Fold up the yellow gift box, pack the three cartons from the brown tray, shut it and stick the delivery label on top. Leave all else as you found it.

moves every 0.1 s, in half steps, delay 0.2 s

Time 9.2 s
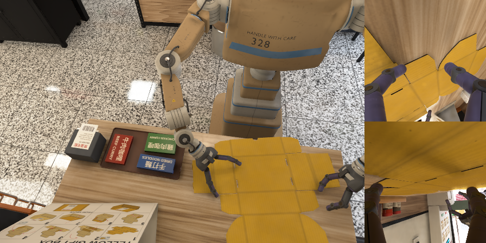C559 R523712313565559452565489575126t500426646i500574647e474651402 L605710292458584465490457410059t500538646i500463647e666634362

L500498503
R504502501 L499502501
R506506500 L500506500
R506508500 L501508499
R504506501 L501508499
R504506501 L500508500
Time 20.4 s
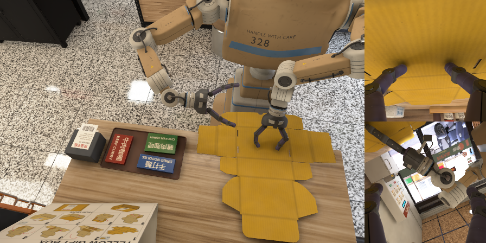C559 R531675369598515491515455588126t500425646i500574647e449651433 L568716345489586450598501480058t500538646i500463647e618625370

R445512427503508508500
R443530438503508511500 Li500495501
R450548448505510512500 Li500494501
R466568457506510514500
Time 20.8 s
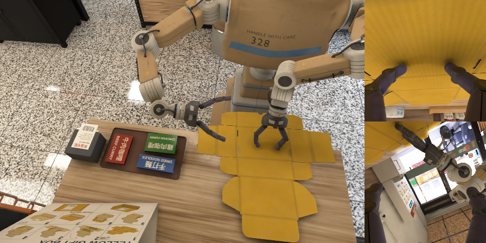C559 R521676355597520488520454587126t500425646i500574647e452648425 L568716345489586450598500480058t500538646i500463647e618624370

R485586465509510514500
R498596472511510515500
R502592477511510515500
R504560487
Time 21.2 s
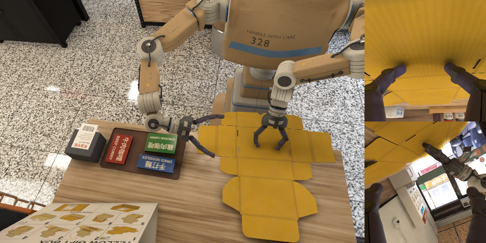C559 R514692346594529484529451583126t500425646i500574647e458648416 L568716345490586450598500480058t500538646i500463646e617624370

R503522497 Li500494502
R501502501
Lt500501500
R503498494500502503500
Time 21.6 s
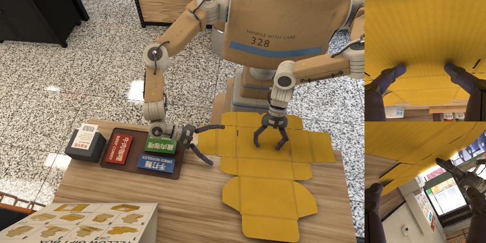C559 R515703343592534482534450580126t500425646i500574647e463652412 L568716345490586450598500480058t500538646i500463646e617624370

R509500465497510503500
R515506433495518503500
R517510418493522505500 Lt500501501
R518508414493524505500
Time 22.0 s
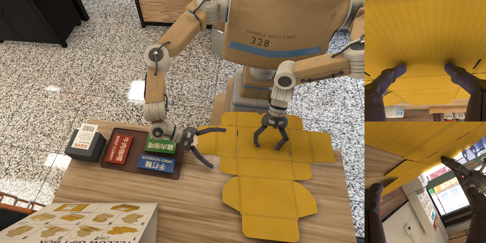C559 R516704336590535475540452578126t500425646i500574647e466654409 L568716345490586450598500480058t500538646i500463646e618624370

R518510414493524505500 Lt500502501
R518510417493522505500
R528508439497518503500e552514472
R539506460501512501500e539510481 Li500493503
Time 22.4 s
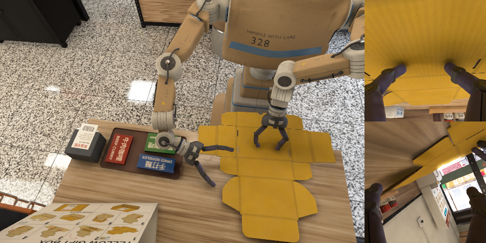C559 R519707318584536461553457573126t500425646i500574647e479657401 L568716345490586450598500480058t500538646i500463646e617624370

R541504478501506499500e529510488
R545500489503502497500e526508489
R544498496503500497500e522506490 Li500492502
R541494499501498496500e521504492
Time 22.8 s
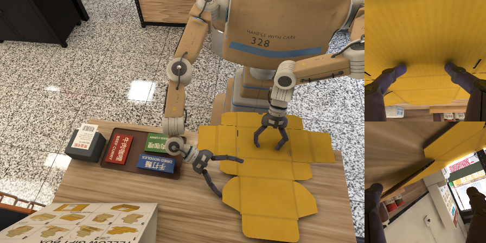C559 R526708312583536457556456570126t500425646i500574647e484658398 L568716345489586450598500480058t500538646i500463647e617624370

R529480504495496493500e503502500
R516466509492496488500e489502506
R501456514489494479500 Li500492502
R492452517487494475500 Li500491502
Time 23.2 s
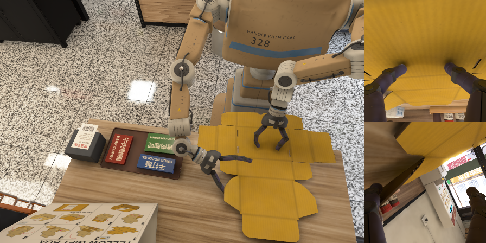C559 R533705312586531458552454572126t500425646i500574647e485659398 L568716345489586450598501480058t500538646i500463647e618624370

R492468515491496484500t500501500
Li500491501
hold
R503496503t500501500
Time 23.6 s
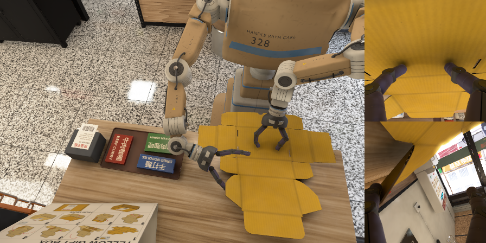C559 R531698314590518459544453576126t500425646i500574647e483661400 L568716345489586450598501480058t500538646i500463647e618624370

hold
R503492505500498500500
R504470520496488496500 Lt500503501i500491502
R505444537491478492500t500502501
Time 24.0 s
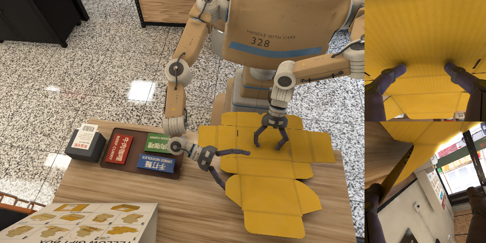C559 R532698314590518460543452576126t500424645i500574647e483661400 L568716345490586450598500480058t500538646i500462646e617624370

R505432548491474492500t500503501
R504434555493472493500
R505438561494472495500t500505502 Lt500503500
R504442565497474497500 Li500490502
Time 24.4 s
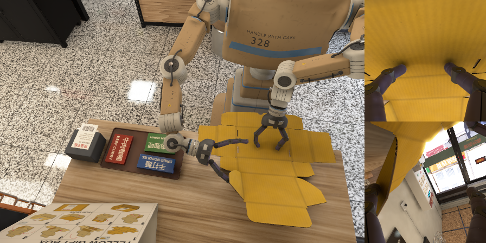C559 R532687321595512472530455584126t500423645i500574647e479657401 L568716345490586450598500480058t500538646i500463646e617624370

R502450569500476500500t500506503
R503456572501478501500t500507503
R504464576503480503500 Lt500503501
R506472578503482503500
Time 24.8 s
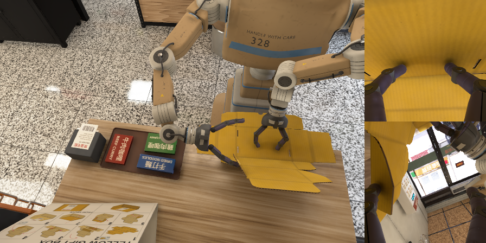C559 R531677335599511488515456588126t500424645i500574647e470651405 L568716345489586450598500480059t500538646i500463646e618624370

R507480579502484504500
R510486579502486504500t500505502
R511494577 Li500489502
R514504571497496500500
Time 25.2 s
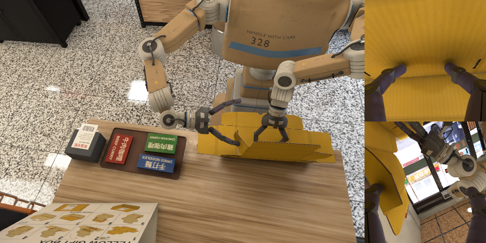C559 R532672354599515499507454589126t500425646i500574647e458647416 L568716345490586450598500480059t500538646i500463646e618624370

R514514569 Lt500504501
R509516556
R487506502501500501500
R466496448502502504500
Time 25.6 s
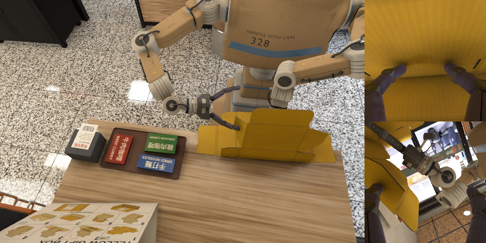C559 R534674368599515500507455589126t500426646i500574647e451649427 L568716345490586450598500480059t500538646i500463646e618624370

R450500423502504507500
R439512421502506510500t500501500 Li500489502
R437530433503508511500t500500499
R443546441505508512500t500499499
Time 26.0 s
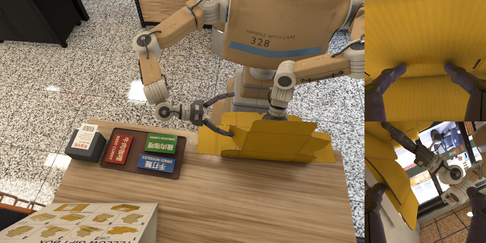C559 R525675357598518498510455588126t500429648i500574647e454646421 L568716345490586450598500480059t500538646i500463646e618624370

R462566453506510514500t500496499
R482584460505510515500
R497598470508510515500 Li500488502
R504596474508510515500 Lt500505500
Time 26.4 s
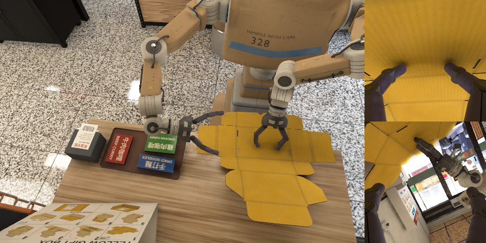C559 R515689344596527493520452585126t500426646i500574647e465646408 L568716345490586450598500480059t500538646i500463646e618624370

R503560484506508511500
hold
hold
hold
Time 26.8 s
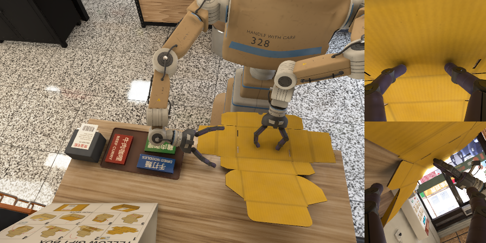C559 R515703341594534490527450582126t500426646i500574647e471651404 L568716345489586450598501480059t500538646i500463646e618624370

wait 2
R503498500 Li500487502
R501500499
Lt500504501
hold
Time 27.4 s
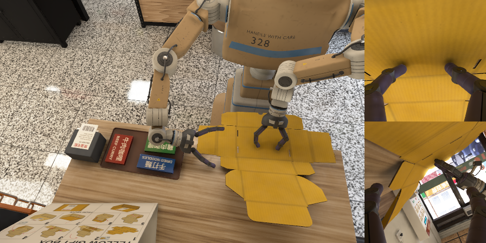C559 R515703340593535490528450582126t500426646i500574647e471651404 L568716345489586450598501480059t500538646i500463647e618624370

R503496503
Li500486501
R513500501499500499500 L503518503508500497500
R534504498497498497500 L503518500521500495500
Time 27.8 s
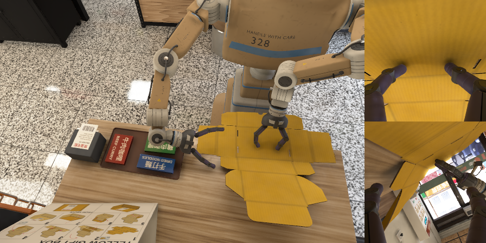C559 R515703340593535490528450582126t500426646i500574647e471652404 L568716345489586450598501480059t500538646i500463647e618624370

R551508494497496497500 L501518499529500494500
R556508494497496497500 L503518497532500494500t500505501
R540500506494496495500 L501518499531500495500
R519484527490496491500 L501518499531500495500
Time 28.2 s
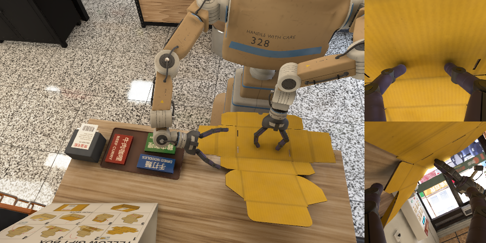C559 R521705339594533491525451583126t500426646i500574647e473653403 L568716345491591460598501480059t500538646i500462646e620624369

R505476545488496489500 L500518500524500497500
R507478552491498492500 L501518501513500501500
R516480552493500493500 Lt500506502
R525482550491502495500t500501500 L503518505t500503501i500495501
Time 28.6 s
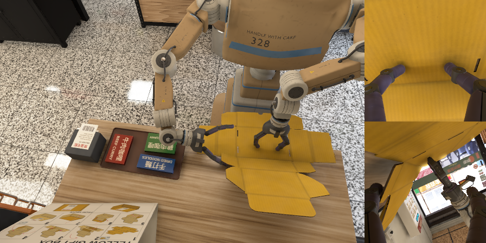C559 R526703344596527491521455587126t500425646i500574647e468655407 L568716344495598479598501480060t500538646i500461647e620625369

R535486539490504493500 Lt500496500i500509499
R544488529490506493500 Lt500490498i500520497
R553490515490506493500t500503501 Lt500482497i500530494
R554494503491506495500t500503501 Lt500482497i500528494
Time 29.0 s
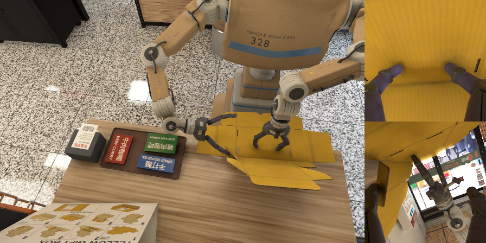C559 R532699354597522487521461590126t500423645i500574647e458659420 L568716344495598481598501481064t500538646i500457647e620625369

R553500491491508495500t500503501 Lt500489499i500512498
R550508483491508495500t500503501 Lt500507502i500481504
R526508501493508496500t500503501 Lt500509503
R487502539494506495500 Lt500509502
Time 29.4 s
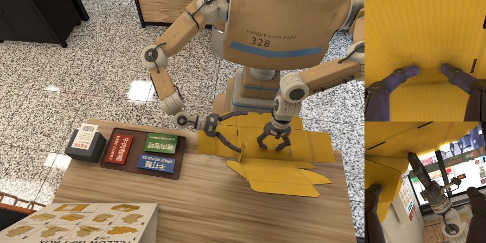C559 R541699354597518481524465591126t500425645i500574647e459663421 L569716343497598480598500481030t500531644i500485642e619625369

R457498569497506495500 Lt500508502i500487502
R452496581498506493500 Lt500507502i500489502
R458496583500504494500t500499500 Li500489502
R468498590500504494500 Li500489501
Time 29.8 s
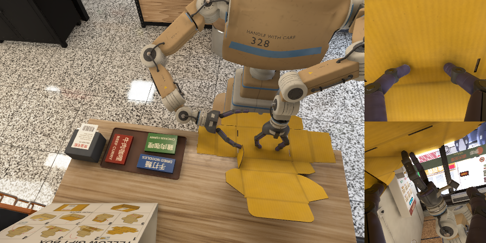C559 R540700360596514475528468591126t500427646i500574647e455665430 L568716344496598480598500481052t500537645i500468645e619625369

R480502597501504496500t500498500 Lt500507502i500489501
R491506600503502494500 Li500490501
R500510605504500493500
R505510609505500494500 Lt500507502
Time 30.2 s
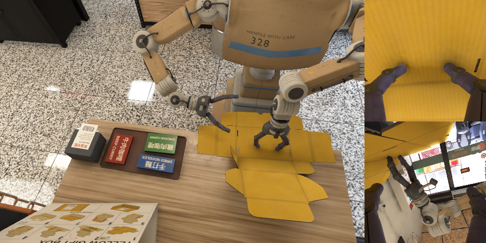C559 R533700379595511471531467589126t500426646i500574647e447661448 L568716344495598480598501481058t500537646i500462646e619625369

R510512608505500494500 Lt500508502i500495501
R514518601504500496500 Li500496501
R520530582504502496500
R531546552503502494500e508530497 Li500498501
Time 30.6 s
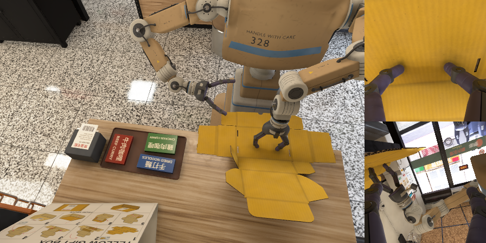C559 R533702401595508470530463588126t500425646i500574647e444656461 L568715344496598480598501481062t500537646i500459647e619625369

R541554518503500494500 Lt500508501i500499501
R542548489500502494500
R539534468498504496500 Li500500501
R534518450494504497500 Lt500508501
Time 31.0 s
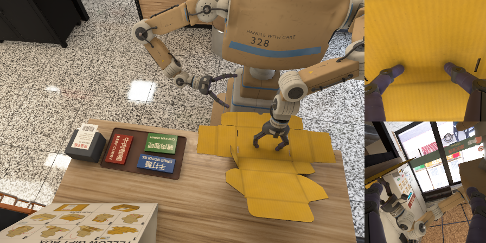C559 R540713413595504469530460587126t500425646i500574647e447665461 L568715344495598480598501481062t500538646i500459647e619625369

R524494455491506495500 Li500501500
R513468477488506492500
R507450490487506494500 Li500501500
R501446487489504498500
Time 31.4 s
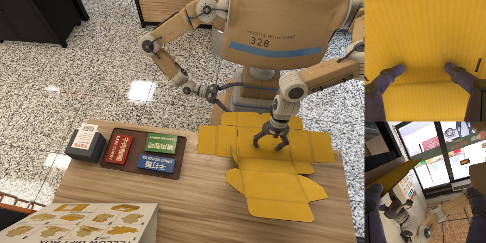C559 R545716404594499466531462587126t500425646i500574647e451672457 L568715344495598480598501481062t500538646i500460647e619625369

R500446476489504501500t500501500 Li500502500
R500452467487502502500
R499460459487500502500 Li500503500
R499474451490500502500
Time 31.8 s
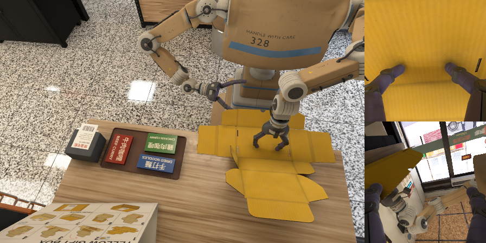C559 R546705400593494463533468589126t500425646i500574647e449668457 L568715344495598480598501481062t500539646i500460647e619625369

R496484445493502502500 Lt500507500
R496490445495502503500 Li500504499
R497492455t500497499 Li500504500
Rt500496498 Lt500506501
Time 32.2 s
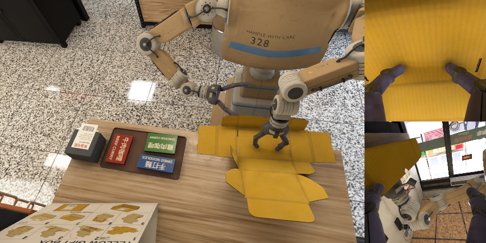C559 R545700391593493463534473590126t500428647i500574647e449669453 L568716344495598480598501481062t500539646i500460647e619625369

Li500504500
R501500499499500501500t500495498 Li500505500
Rt500494498 Lt500505502
R493504507
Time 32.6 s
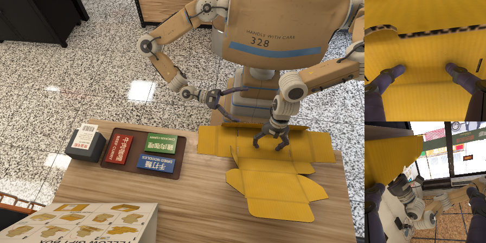C559 R544699386593494463534474590126t500428647i500574647e450669451 L567716344495598480598501481062t500539645i500461646e619625369

R477510523501502501500t500494498 Lt500504502
R464514535t500494498
R460514539503502503500t500495498 Li500504501
R467514522t500496498
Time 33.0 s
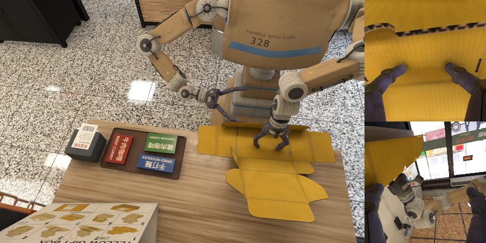C559 R541700388593494463535474590126t500426646i500574647e449667454 L568716344495598480598501481059t500538646i500462646e619625369

R485510489
R507502468500498500500
R526492465497498500500t500498499 Lt500504501
R541488472497496500500t500500499
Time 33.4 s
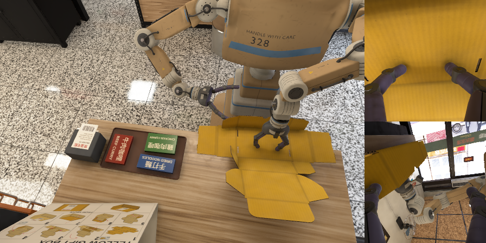C559 R535703390592495462535474590126t500423645i500574647e448667455 L568715344495598480598501481059t500538646i500463647e619625369

R551490482499496499500t500501500e514518464 Li500503500
R555494496501496499500t500502501e514518469
R557500508504496498500
R526500510t500502502 Lt500503501
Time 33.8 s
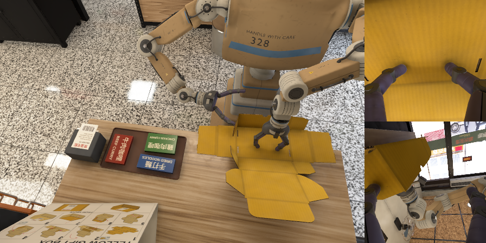C559 R544701384593494464533475591126t500422644i500574647e451671448 L568716344495598480598501481059t500539646i500463647e619625369

R470498500500500503500t500503502
R429496493499502504500
R416498495499502504500 Li500503500
R418502505500502503500
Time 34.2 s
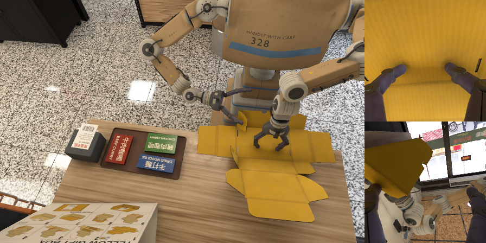C559 R546701385594494465532474591126t500424646i500574647e451671448 L568716344495598480598501481059t500538646i500462647e619625369

R422510521501504501500
R423518538503504503500
R426526552504502501500
R432534555504502501500 Lt500503502
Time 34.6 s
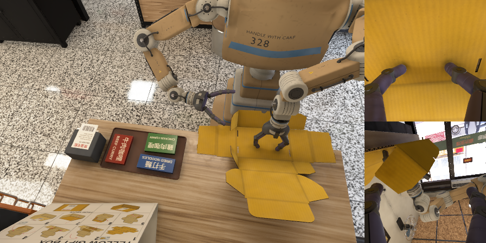C559 R528702386593497463535474590126t500426647i500574647e447663455 L568716344495598480598501481059t500538646i500462647e619625369

R442540547507502501500
R459544525507502501500
R480548495507502501500 Lt500503501
R495538469504500501500
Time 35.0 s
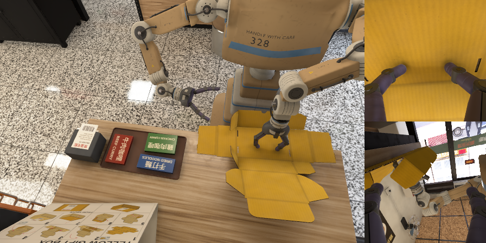C559 R512711397592500461538470588126t500426647i500574647e446660462 L568715344495598480598501481058t500538646i500463647e619625369

R497518449 Li500502500
R499488453497500500500
R503452473493498499500
R511428491489498498500
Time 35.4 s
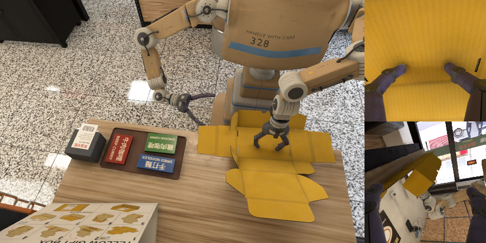C559 R510717391592501461537468587126t500426647i500574647e448666458 L568716344495598480598501481058t500538646i500463646e619625369

R520414499487498499500
R531414498489498498500t500500499
R547418496489496498500
R558428495490496496500t500500499
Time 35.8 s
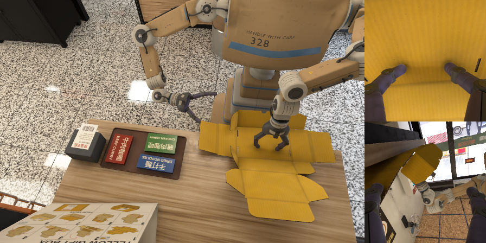C559 R512702388592497462536475590126t500426647i500574647e445659460 L568716344496598480598501481058t500538646i500463646e619625369

R561438495490496496500
R566446495493494496500e500498482 Li500501501
R569456495494494497500t500500501
R572466495496496499500t500501501 Lt500504501
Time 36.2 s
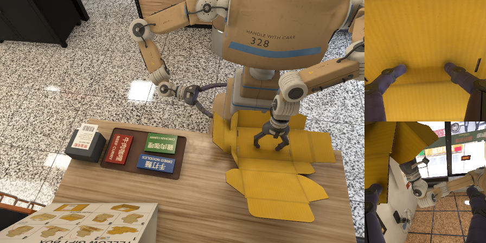C559 R522689387593493465533480592126t500425645i500574647e444657459 L568716344496598480598501481058t500538646i500463646e619625369

R576470493496496499500
R559478494496496499500
R528488498t500502501
hold
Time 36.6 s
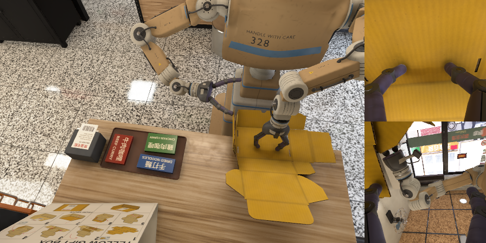C559 R539681385594490469529483594126t500425646i500574647e446660452 L568716344495598480598501481058t500538646i500463647e619625369

hold
hold
R482520487501496514500t500498499i500503498
R463542472500492530500t500495497i500506497 Li500500501
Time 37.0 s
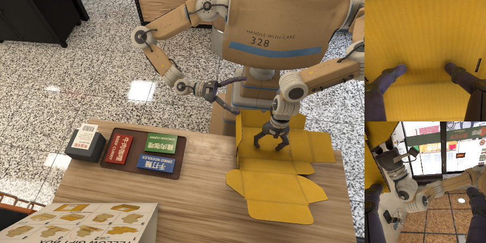C559 R541681385594489469529483594126t500425646i500574647e446661452 L568716344495598480598501481058t500538646i500463647e619625369

R455550463499492537500t500494496
R458548463502492537500t500494495i500505497 Li500499500
R464546460502490537500t500493495i500504497
R471546458502490537500t500497498i500501499
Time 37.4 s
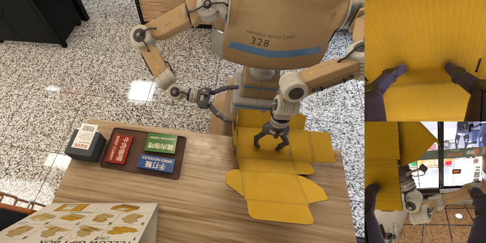C559 R533690379596508473527489596126t500420643i500579644e446658449 L568716344495598480598501481058t500538646i500463647e619625369

R480544453504490538500t500494495i500505496
R486542450504490538500t500498499i500502499
R493540445505488534500t500494495i500507495
R500538446506488529500t500494495i500508495 Li500499501
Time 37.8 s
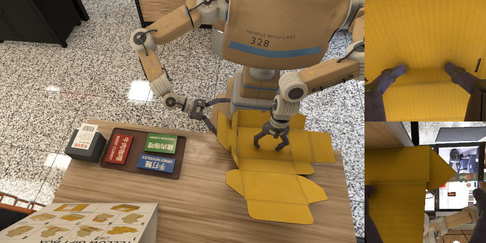C559 R526702368591536482522494597126t500413637i500583641e449654435 L568716344495598480598501481058t500538646i500463646e619625369

R507534444507486525500t500495496i500507495
R511530443507486522500t500495497i500508495
R514528443510486519500t500497499
R518526447509486516500t500496497i500507495
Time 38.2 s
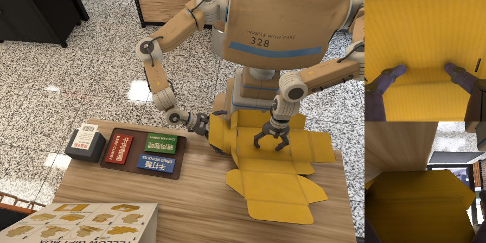C559 R526710358586551492514492599126t500408633i500590636e456652420 L568716344495598480598501481058t500538646i500463646e619625369

R533514460503486508500i500506496
R547504475499488501500t500494495i500509494
R553500486499490499500t500495496i500509494
R552502493497490497500i500507495
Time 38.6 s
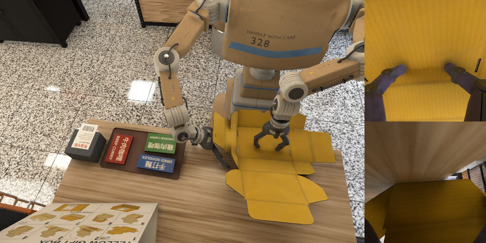C559 R531714348582557503504489599126t500403630i500598632e473649402 L568716344495598480598501481058t500538646i500463646e619625369

R537502506486492495500
R515504522473496494500i500498501
R506502529468498493500i500496503
R509500526473504494500i500496503 Lt500504502
